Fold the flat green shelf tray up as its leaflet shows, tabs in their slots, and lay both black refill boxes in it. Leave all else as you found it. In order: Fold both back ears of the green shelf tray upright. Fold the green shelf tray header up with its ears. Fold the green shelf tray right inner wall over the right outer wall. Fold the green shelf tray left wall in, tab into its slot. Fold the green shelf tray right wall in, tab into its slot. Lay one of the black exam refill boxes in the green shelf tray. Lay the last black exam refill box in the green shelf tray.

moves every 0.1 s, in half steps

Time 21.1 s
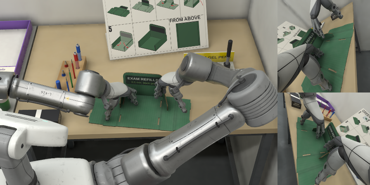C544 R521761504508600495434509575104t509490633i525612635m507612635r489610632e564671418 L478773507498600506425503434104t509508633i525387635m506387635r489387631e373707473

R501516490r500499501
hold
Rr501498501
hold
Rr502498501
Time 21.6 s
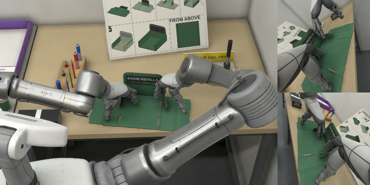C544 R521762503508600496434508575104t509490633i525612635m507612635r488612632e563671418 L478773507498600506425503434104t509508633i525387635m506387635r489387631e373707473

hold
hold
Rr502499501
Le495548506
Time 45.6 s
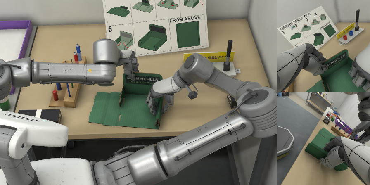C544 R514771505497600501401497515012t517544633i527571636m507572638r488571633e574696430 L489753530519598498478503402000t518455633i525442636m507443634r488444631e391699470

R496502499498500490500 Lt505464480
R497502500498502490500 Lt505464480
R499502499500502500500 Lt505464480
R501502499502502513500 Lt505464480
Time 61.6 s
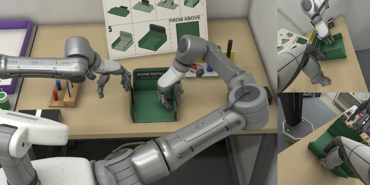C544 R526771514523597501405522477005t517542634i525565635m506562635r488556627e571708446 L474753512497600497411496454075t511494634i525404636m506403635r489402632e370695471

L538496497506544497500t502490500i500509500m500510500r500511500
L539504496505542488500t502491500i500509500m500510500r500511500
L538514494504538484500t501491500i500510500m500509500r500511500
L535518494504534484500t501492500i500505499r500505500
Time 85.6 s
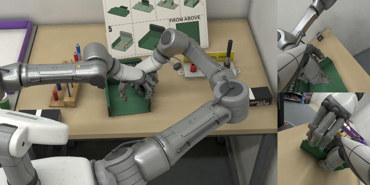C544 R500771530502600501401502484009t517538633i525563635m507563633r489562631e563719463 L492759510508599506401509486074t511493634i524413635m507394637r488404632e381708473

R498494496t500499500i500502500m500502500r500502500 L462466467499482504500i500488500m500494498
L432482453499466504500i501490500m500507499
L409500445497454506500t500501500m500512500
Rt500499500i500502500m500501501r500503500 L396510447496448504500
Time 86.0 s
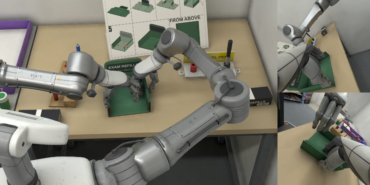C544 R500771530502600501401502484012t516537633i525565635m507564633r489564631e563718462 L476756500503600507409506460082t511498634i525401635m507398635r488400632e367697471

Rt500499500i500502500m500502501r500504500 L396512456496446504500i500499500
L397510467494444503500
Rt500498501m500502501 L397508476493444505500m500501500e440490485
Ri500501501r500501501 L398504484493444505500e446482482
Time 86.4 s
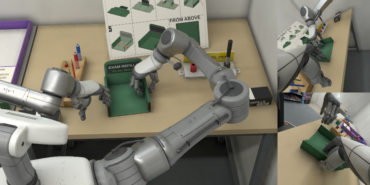C544 R500771530502600501401502484015t516535634i525566635m507567635r489568631e563719462 L454758494499600504433503426081t511498634i525401635m507400635r488400632e350696468

Rt500498501 L399500491496444504500
Ri500501500 L401496498496444504500
Rm500501500 L400496505494444503500
L401496512494444503500e458482478
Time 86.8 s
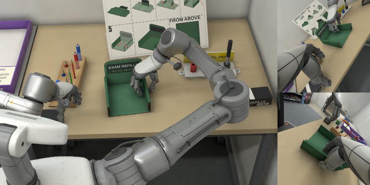C544 R500771530502600501401502484018t516534634i525568635m507567635r489568632e563718462 L433757494498600500469500405081t511498634i525401635m507400635r488400632e338693464

L404498518494444503500e465482479
L424506517494456503500
L450516513496470502500
L473514508499484501500
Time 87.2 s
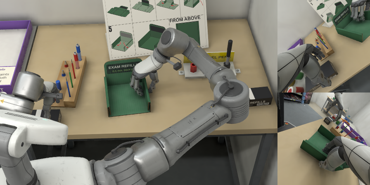C544 R500771530502600501401502484018t516534634i525568635m507568635r489568632e563719462 L419759497498600497497497400081t511498634i525401635m507400635r488400632e331691460

hold
hold
hold
L500522500t500498500i500503500m500503500r500502500
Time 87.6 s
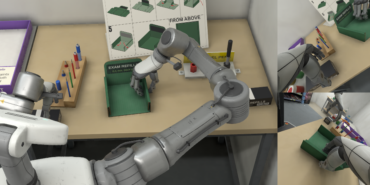C544 R500771530502600501401502484018t516534634i525568635m507568635r489568632e563719462 L419760497498600497498497400081t511498634i525401635m507400635r488400632e331692460

L499546501t501496500i500505500m500505500r500504500
L499548501m500505500
L499534499500500500500t501496500i500505500m500505500r500504500
L499518499t501496500i500505500m500505500r500504500
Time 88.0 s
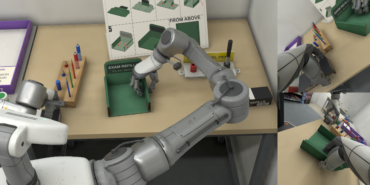C544 R500771530502600501401502484018t516534634i525568635m507568635r489568632e563719462 L418769498497600496498496400071t511493634i525407635m507407635r488405632e331698462

L500508497t501496500i500505500m500505500r500504500
Lt501496500i500505500m500505500r500505500
Lt501496500i500505500m500505500r500505500
Lt501496500i500505500m500505500r500505500
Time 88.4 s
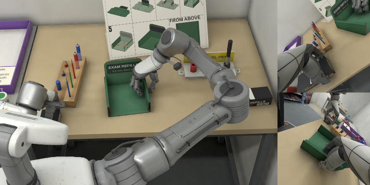C544 R500771530502600501401502484018t516534634i525568635m507568635r489568632e563719462 L419770498497600496498496400059t512489634i525413635m507413635r488411632e332699463

Lt501495500i500505500m500505500r500505500
Li500505500m500505500r500505500
Lt500499500i500501500m499500500r500506500
Lt500492500i500503500m500501500r500505500
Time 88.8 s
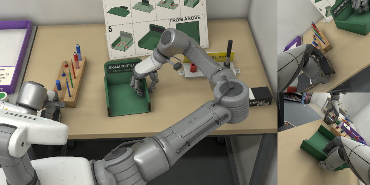C544 R500771530502600501401502484018t516534634i525568635m507568635r489568632e563719462 L419770498497600496498496400056t512488634i525416636m506416635r488417632e332699463

Lt501483498i499507499m500503499
Lt502477497i499511498m500505499r500503499
Lt501479497m500505499r500504499
Lt501478497i499513498m500508499
Lt501479497m500507499
Rt500498500i500502500m500502500r499502500 L497496497t501479497
R499496499t499495500i500505500m500505500r499505500 L497484497t501478496
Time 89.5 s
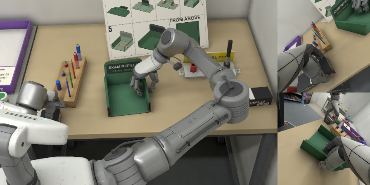C544 R500771530502600501401502484019t516533634i525568635m507568635r489569632e563719462 L419770498497600496498496400052t513485634i525417635m507417635r488418632e331699463

R499492499t499491500i500508500m500508500r500509500 L504468496500502500500t501478496e504474496
R499484499500502500500i500507500 L528446485500514500500t501478496e515458495
R500476497 L556430472500526500500t501478496
R500474497499502501500 L575438466500536500500t501478497
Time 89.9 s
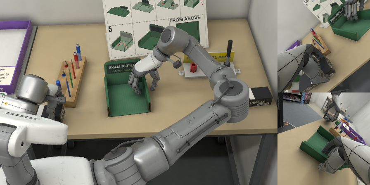C544 R500768530502600501401502485035t514525634i525576635m507576635r489577632e563718462 L425760495497600496488496401052t513485634i525417635m507417635r488418632e334692462

R499474499499504501500 L585456467500544500500t501478497
R497476500 L584472471500548500500t501478497
R497476500500502500500 L580478476500548500500t501478496
R499476499501502501500 L577480482500548500500t501478496e543496513
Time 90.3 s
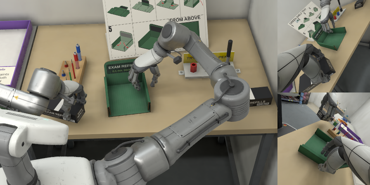C544 R500763530501600500401501487036t514525634i525577635m507576635r489577632e563716462 L443753489495600497455496411052t513485634i525417635m507417635r488418632e344689464

R501474499 L574480484500548500500t501478496e541498511
R507476498500502500500 L570482489500548497500t501478497e539504511
R511480500 L568484495500548497500t501478497
R514486499 L564486499501548499500t501478497
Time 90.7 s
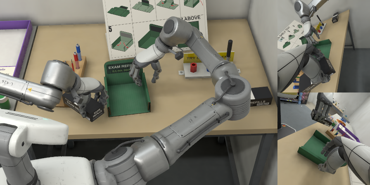C544 R502759531500600500401500488036t514525634i525577635m507576635r489577632e563714462 L459749487495600499426495432052t513485634i525417635m507417635r488418632e353688467

R517490499 L561486502500546500500t501478496
R518496501 L560486506499546499500t500478496
R517502499 L557488509500548497500t500478496
R508512497 L553494514501548499500t500478497
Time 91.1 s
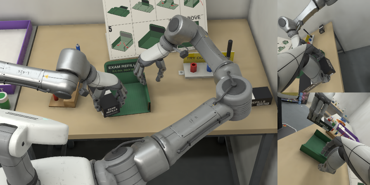C544 R506758531500600500401500488036t514525634i525577635m507576635r489577632e564714461 L472747489495600500407495462052t513485634i525417635m507417636r488418632e363690469

R500516497 L546502515501544499500t500478497
R494514497 L534514513501534499500t500478497
R494512497 L519522509501522499500t500478496r501503499
Rm500502501 L509516505501512499500t500478496
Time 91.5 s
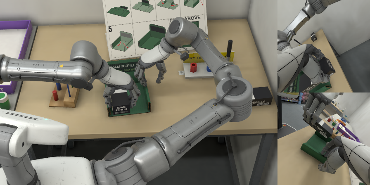C544 R505760531500600500401500488034t514525634i525575635m507574634r489577632e564715461 L480750492496600501401496488052t513485634i525417635m507417635r488418632e371697471

Ri500502501m500504502 L501504501t500478496
Lt500478496
Ri500503501m499505502 Lt500479497
Ri500503501 L499502499t500479497
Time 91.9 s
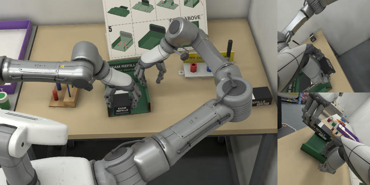C544 R505760531499600500401499488034t514525634i525575635m506574634r489577632e564715461 L481751492496600501401496490052t513485634i525417635m507417636r489417631e371698472

Rm500506503 L496520499t500478497
Ri501504502 L496542499t500478496e502520504
Rm500506503 L496554499t500478496e503526506
R499512499i501504501m500507503 L496556499t500478496e500530506
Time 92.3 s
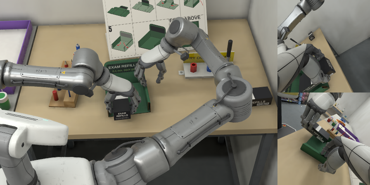C544 R505760531499600500401499488035t514525634i525575636m506575635r489577632e564715461 L480759493496600501401496489052t513485634i525417635m507417636r489417631e371702472

L491552497t500478497i500512498
Ri501505500m500507502 L489544498t500479497
L493528499t500479497
Rm500508503 L496518499t500478496i499511498
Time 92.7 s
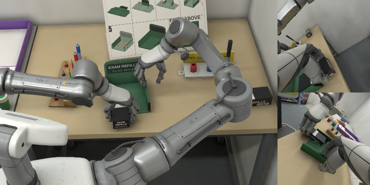C544 R505760531499600500401499488035t514524634i525576635m506575634r489577632e564715460 L479768492496600502401496489052t513485634i526417635m507417635r489418631e369707473

Lt500478496r499502500
Rm500509503 Lt500478496
Ri500501501 Lt500478496
Ri499498500m500510504 Lt500479497
Ri499497500 L499500499t500484498i499509499m500505499r500502500
Ri499497499m500511504 L499500501t500495500i500503500m500502500r500501500
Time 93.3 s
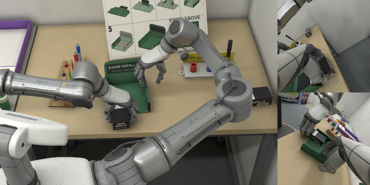C544 R505760531499600501401499488037t514524634i525579636m506575634r489577632e564715460 L478769492496600502401496489052t513485634i525417635m507417635r488417631e369708473

Ri500497499 Lt500501500i500499500m500499500r500499500
Ri500497499m501512505 L497500503
L497500503i500499500m500499500r500499500
Ri500498500 L499498501t500500499i500499500m500499500r500499500
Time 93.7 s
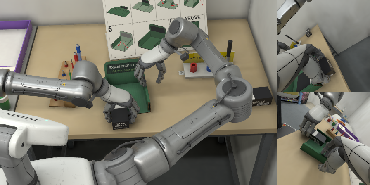C544 R505760531499600501401499488035t514524634i525577635m507575634r489577632e564715460 L478769493496600502401496489056t512488634i526415635m507415636r488416631e369708473

Rm500513505 L500492500t500502500i500497500m500497500r500497500
L499484499t499505500i500493500m500492500r500492500
Rm500514505 L499476499m500494500
L499466499t500501500i499496500
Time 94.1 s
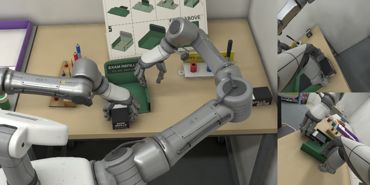C544 R505760531499600501401499488035t514524634i525576635m506575635r489577632e564715460 L478767493496600502401496489066t512492634i526409636m507409636r488409631e369707473

L503462497t500499500
Rm500514505 L521474481498500496500t500498500
Rm500515505 L540488463498498493500
L548498454498496490500e530500500
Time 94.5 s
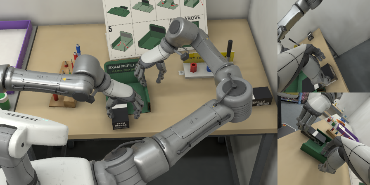C544 R505760531499600501401499488035t514524634i525576635m506575635r489577632e564715460 L483761489499600501401499489066t512490634i525408635m507409636r488408631e372704473

L546504456498496490500
Ri500501500m500515504 L527522471
Rm501516504 L508536491500500497500
L499532507
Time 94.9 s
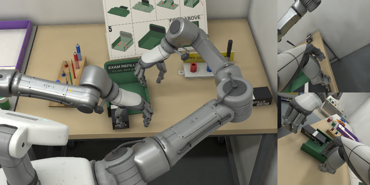C544 R506760531499600501401499488036t514524634i525576635m506576635r489577632e564715460 L490765483503600500401503487066t512490634i525408635m507408636r488408631e375707473

L496518519
L493506534
Rm500517504 L490500546
L491498554
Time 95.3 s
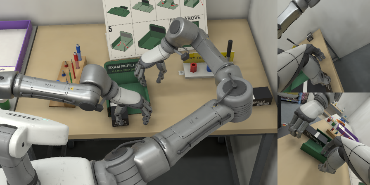C544 R506760531499600501401499488036t514524634i525577635m507576635r489577632e564715460 L489768490503600500401503487066t512490634i525408635m507408636r488408631e375710474

L492498555
L493498548
Ri500499500 L493500540
L494500530e507500498
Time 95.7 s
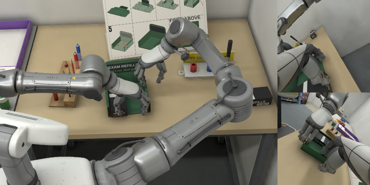C544 R506760531499600501401499488036t514524634i525577635m506576635r489577632e564715460 L487768501503600500401503487066t512490634i525408635m507408636r488408631e377712474

Rm500517504 L495498520e508502500
L496498513e506504500
L499498504m498497500
L501496493
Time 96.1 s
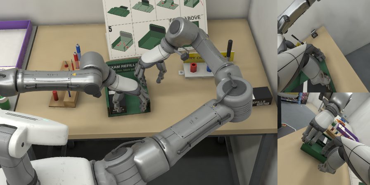C544 R506760531499600501401499488036t514524634i525576635m506576635r489577632e564715460 L487768504503600500401503487064t512490634i525408635m507411635r488408631e377712474

L502490486t500499501m498496500
L503474476
Rm501518504 L503462473t500499500m500496500
L501472482t500500499m501499500
